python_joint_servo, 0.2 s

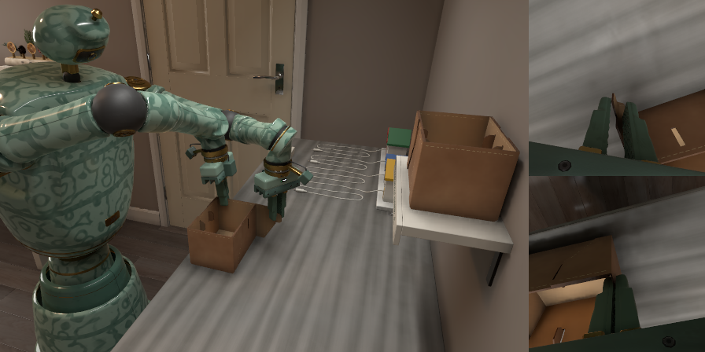R joints 125 -6 -114 90 -99 78 -112, 472 82 99, 16 -1 -99, 0 100 -1, 1. L joints 89 10 -65 64 112 -129 -121, 621 77 90, 0 0 -100, -57 -82 0, 15. Torso joints 217. Base. Camera 850 -725 606, -28 85 -44, 95 32 1
right.servo_j([2.178, -0.110, -1.988, 1.566, -1.722, 1.358, -1.950])
right.gripper.move(0.001)
left.servo_j([1.551, 0.171, -1.129, 1.112, 1.959, -2.251, -2.110])
left.gripper.move(0.015)
torso.move(0.217)
base.move(0.000, 0.000, 0.000)

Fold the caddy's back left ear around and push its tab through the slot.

right.servo_j([2.178, -0.110, -1.988, 1.566, -1.721, 1.358, -1.951])
right.gripper.move(0.000)
left.servo_j([1.513, 0.155, -1.066, 1.134, 1.941, -2.314, -2.548])
